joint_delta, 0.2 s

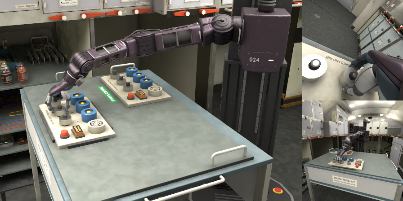R joints 54 75 -50 40 54 -59 49, 387 -729 851, 1 0 -100, 21 -98 0, 36, tips 12 14 104, 20 62 105, 5 63 105, -9 35 47, -18 35 43. Torso joints 586. Base. Camera 1551 -211 1438, -90 -14 -41, -16 99 0

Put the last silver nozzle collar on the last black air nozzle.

R502501501503499496499507t500496500i500504500m500504500r500500500l500500500 B500500500
